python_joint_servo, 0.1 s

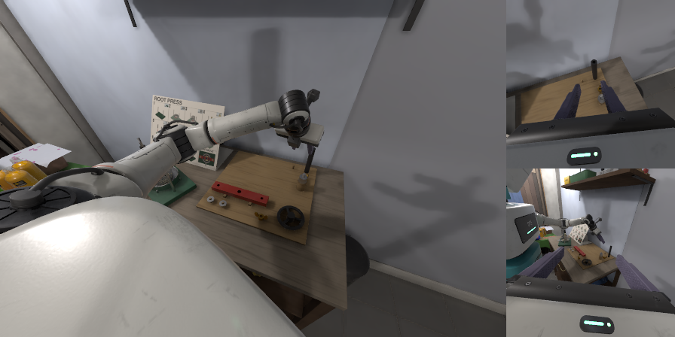R joints 20 51 30 104 -50 97 -35, 376 -294 410, 22 96 -19, 97 -23 -6, 128. L joints 65 45 -56 101 -137 86 55, 629 275 202, 62 11 -78, 19 -98 1, 50. Torso joints 375. Base. Head 43 41. Camera 132 57 552, 55 51 -66, 68 -73 0
right.servo_j([0.353, 0.896, 0.524, 1.811, -0.868, 1.700, -0.607])
right.gripper.move(0.128)
left.servo_j([1.143, 0.789, -0.983, 1.765, -2.391, 1.500, 0.968])
left.gripper.move(0.050)
torso.move(0.375)
base.move(0.000, 0.000, 0.000)
head.move(0.752, 0.721)

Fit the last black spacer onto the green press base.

right.servo_j([0.352, 0.895, 0.524, 1.811, -0.867, 1.700, -0.607])
left.servo_j([1.154, 0.662, -1.019, 1.539, -2.452, 1.388, 0.910])
head.move(0.750, 0.721)
